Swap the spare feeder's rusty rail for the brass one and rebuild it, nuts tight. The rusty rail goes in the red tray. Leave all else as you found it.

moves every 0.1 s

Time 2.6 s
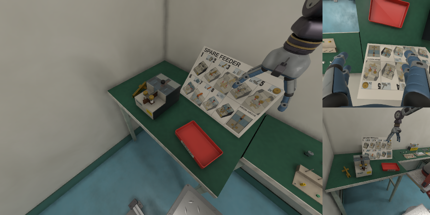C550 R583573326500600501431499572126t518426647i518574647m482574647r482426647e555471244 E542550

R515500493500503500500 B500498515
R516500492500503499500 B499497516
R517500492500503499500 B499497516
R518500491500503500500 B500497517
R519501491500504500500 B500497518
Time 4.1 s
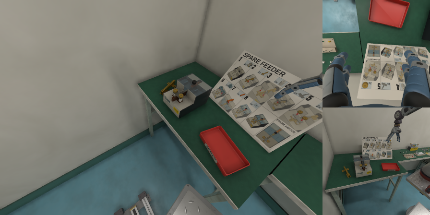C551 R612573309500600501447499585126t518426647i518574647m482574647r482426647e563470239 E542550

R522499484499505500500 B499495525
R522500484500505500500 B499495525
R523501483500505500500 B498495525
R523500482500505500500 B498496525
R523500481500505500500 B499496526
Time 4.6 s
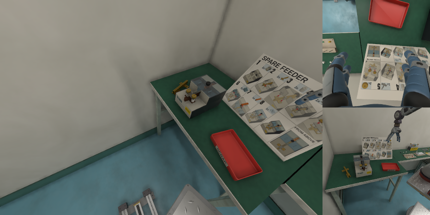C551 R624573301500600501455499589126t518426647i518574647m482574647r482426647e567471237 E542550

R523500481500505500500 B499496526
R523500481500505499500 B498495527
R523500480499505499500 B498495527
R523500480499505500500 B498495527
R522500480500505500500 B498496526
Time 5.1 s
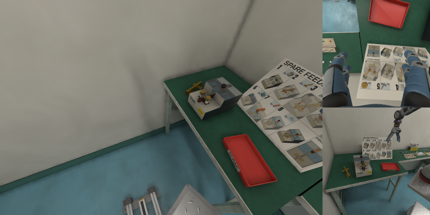C551 R635573292500600500462500592126t518426647i518574647m482574647r482426647e570471235 E542550

R522500479500506500500 B497496526
R522500478500506500500 B497496527
R522500477500505500500 B498495527
R521500477500505499500 B498495527
R521500477500505499500 B497496527
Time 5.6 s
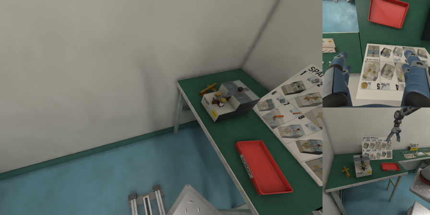C551 R647573279500600501472499596126t518426647i518574647m482574647r482426647e575472232 E541550

R520500477500505500500 B497496527
R521500477499505500500 B498496527
R520500476499506500500 B497496526
R519500477500506500500 B497496526
R518500476500505500500 B497495526
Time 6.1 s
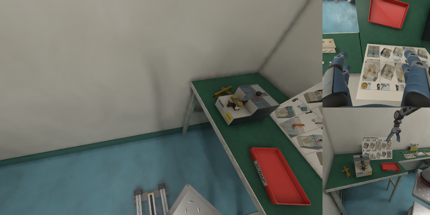C550 R657573267500600501482499598126t518426647i518574647m482574647r482426647e580473229 E542550

R518500476500505500500 B497496526
R517500475500505499500 B497496526
R517501476500505499500 B497496525
R516501476499505500500 B497497525
R515499476500505500500 B497497524
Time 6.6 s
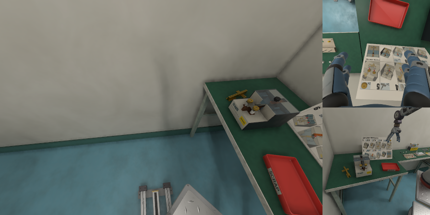C550 R666573255500600500490500600126t518426647i518574647m482574647r482426647e584474226 E542550

R515500477500505500500 B497497524
R515500476500505500500 B497497523
R514500477499504500500 B497497523
R514500477500504500500 B497497523
R512500478500504500500 B497497522
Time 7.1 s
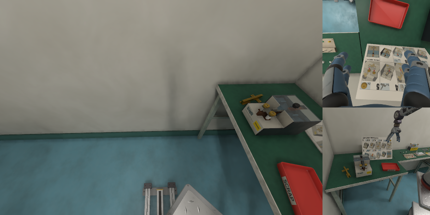C551 R673573243500600500498500600126t518426647i518574647m482574647r482426647e588475222 E542550

R512500478500504500500 B497497521
R511500478499504500500 B497498521
R510500479500504500500 B497498520
R510501480500504500500 B498498519
R510500479500504499500 B498498519
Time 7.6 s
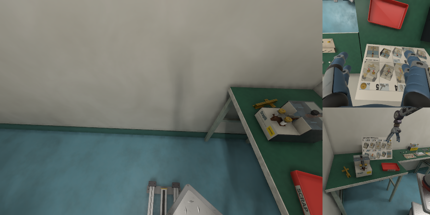C550 R679573231500600501506499600126t518426647i518574647m482574647r482426647e592477219 E542550

R509500481500504499500 B498498518
R508499481500503500500 B497498517
R508500482500503500500 B497498516
R507500483499503500500 B498498516
R508501484499503500500 B498498515
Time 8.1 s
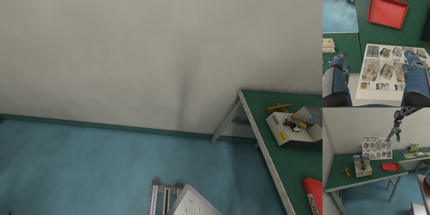C551 R683573222501600500512500599126t518426647i518574647m482574647r482426647e594478215 E542550

R507500484500503500500 B498499514
R506499484500503500500 B498499513
R505500487500503500500 B499499512
R504500487 B499499512
R504500488500502500500 B498499511
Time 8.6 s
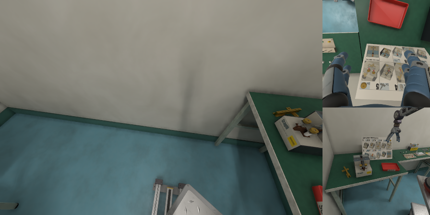C551 R686573214500600500516500599126t518426647i518574647m482574647r482426647e597479213 E542550

R504500489500502500500 B498499510
R504500490 B499499508
R503501492500501500500 B499499508
R502500493500501500500 B499500507
R502500494500501500500 B499500506
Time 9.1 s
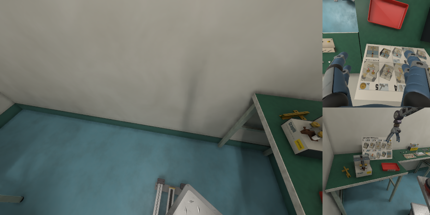C551 R688573210500600500519500598126t518426647i518574647m482574647r482426647e598480211 E542550

R502500494500501500500 B500499505
R502501495500501500500 B499499504
R501499496
B500500502
R501500498
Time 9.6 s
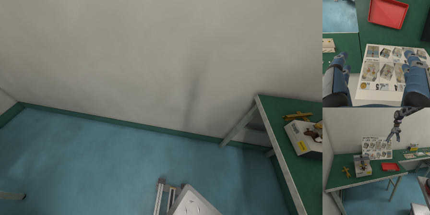C550 R688573207500600501520499598126t518426647i518574647m482574647r482426647e599480210 E542550

R501500494500501500500
R502500492 B501501500
R501500494500501500500 B502501500
R499500496 B503502500
R499501495 B504502500
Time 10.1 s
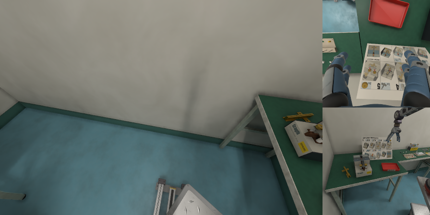C550 R689573205500600501521499598126t518426647i518574647m482574647r482426647e599481209 E541550

R499500495 B505503500
R499501494 B506503500
R497499492 B506504500
R499501491 B507504500
R498499491 B509505500
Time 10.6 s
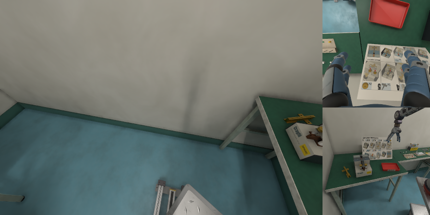C551 R688573201500600501521499598126t518426647i518574647m482574647r482426647e599480207 E542550

R499501490 B510505499
R497499489 B510506500
R497500487 B510506500
R496499487 B511507500
R497501486 B513507500
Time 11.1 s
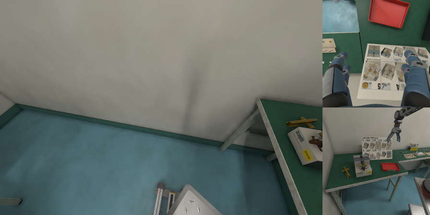C550 R687573195500600501521499598126t518426647i518574647m482574647r482426647e598480205 E542550

R497500486 B513507500
R497501485 B513508500
R496499484 B514508500
R497500484 B515508500
R497500484 B515509500
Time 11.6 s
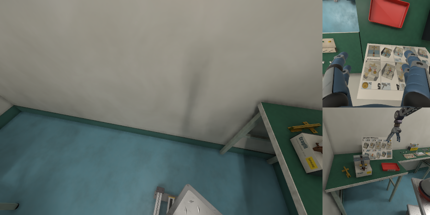C551 R685573187500600501521499598126t518426647i518574647m482574647r482426647e597480202 E541550

R496500483 B515509500
R496501483 B515508499
R496500483 B515508499
R496499482 B516509500
R497500482 B516510500
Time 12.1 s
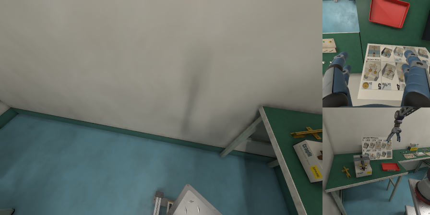C551 R683573178500600501521499598126t518426647i518574647m482574647r482426647e596480199 E542550

R497500482 B516510500
R496500482 B516509500
R496500483 B516508500
R496500483 B516509500
R497500483 B515509500
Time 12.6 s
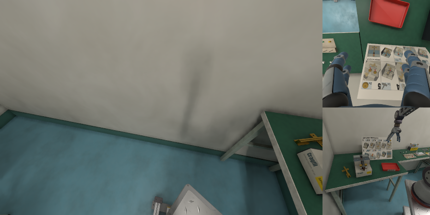C550 R681573169500600501521499598126t518426647i518574647m482574647r482426647e595480196 E541550

R496500483 B515509500
R497501483 B515508500
R496500484 B515508500
R497500484 B514508500
R496499485 B513508500
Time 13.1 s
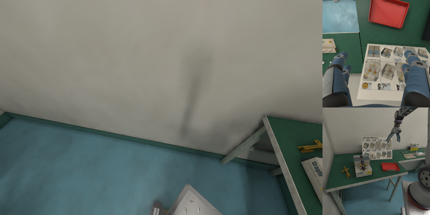C551 R679573161500600500521499598126t518426647i518574647m482574647r482426647e595480192 E542550

R498500486 B513507500
R497500486 B512507500
R498500487 B511507499
R497500488 B511506500
R498501488 B511506500
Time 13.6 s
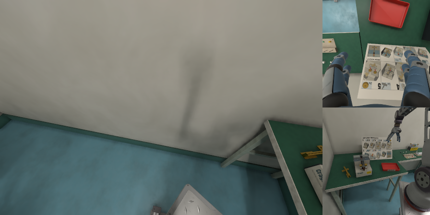C550 R678573154500600500521500598126t518426647i518574647m482574647r482426647e595481189 E542550

R497500489 B510506500
R498500491 B509505500
R499501492 B508504500
R498499492 B507504500
R498499493 B506504500
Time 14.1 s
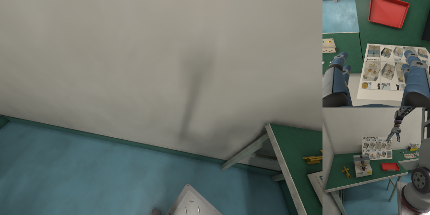C551 R677573149500600500521500598126t518426647i518574647m482574647r482426647e595482187 E542550

R499500494 B505503500
R499500496 B504502500
R499500497 B503502500
R499499498
hold
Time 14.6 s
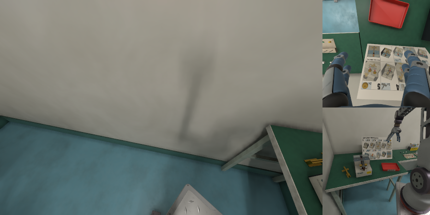C551 R676573147500600500521500598126t518426647i518574647m482574647r482426647e595482186 E542550

hold
hold
E499500
E488498
E466495
E436490
